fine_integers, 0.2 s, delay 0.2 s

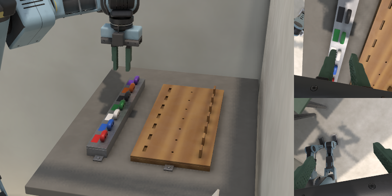R 331 -320 332, 0 0 -100, 0 -100 0, 110. L 320 423 170, 0 0 -100, 83 55 0, 26. Base. Camera 1327 -462 720, -64 63 -44, 70 72 1
33067,-31987,33208,-31415,2,-3,11000,31993,42323,16969,14847,27664,-41,2613,0,0,0

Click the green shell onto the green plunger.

done
